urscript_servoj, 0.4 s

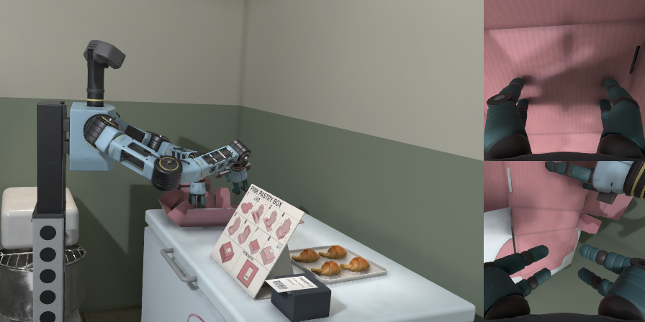R joints 58 38 -48 79 93 -74 -74, 586 -121 154, 16 66 -73, -25 74 62, 37, tips 18 -27 111, 19 27 111, -19 27 111, -19 -27 111. L joints 63 11 -79 82 63 -91 -26, 458 -10 14, 1 0 -100, 6 100 0, 112, tips 19 66 131, 19 -66 131, -19 -66 131, -19 66 131. Torso joints 739. Base. Camera 27 -2091 612, 28 95 -17, 96 -27 6
servoj([1.0143, 0.6580, -0.8433, 1.3754, 1.6182, -1.2943, -1.2843]) # right
rq_move(170) # right
set_thumb([0.018, -0.027, 0.111]) # right
set_index([0.019, 0.027, 0.111]) # right
set_middle([-0.019, 0.027, 0.111]) # right
set_ring([-0.019, -0.027, 0.111]) # right
servoj([1.1028, 0.1980, -1.3834, 1.4243, 1.0991, -1.5802, -0.4473]) # left
rq_move(0) # left
set_thumb([0.019, 0.066, 0.131]) # left
set_index([0.019, -0.066, 0.131]) # left
set_middle([-0.019, -0.066, 0.131]) # left
set_ring([-0.019, 0.066, 0.131]) # left
set_torso([0.739])
set_base([0.000, 0.000, 0.0000])

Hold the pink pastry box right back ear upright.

servoj([1.0621, 0.4331, -0.7708, 0.9238, 1.6760, -1.2045, -1.7315]) # right
set_middle([-0.019, 0.026, 0.110]) # right
set_ring([-0.019, -0.026, 0.110]) # right
servoj([1.0924, 0.1960, -1.3879, 1.4095, 1.0987, -1.5668, -0.4558]) # left
set_thumb([0.019, 0.064, 0.132]) # left
set_index([0.019, -0.067, 0.131]) # left
set_middle([-0.019, -0.066, 0.132]) # left
set_ring([-0.019, 0.063, 0.133]) # left
set_base([0.000, 0.000, -0.0001])
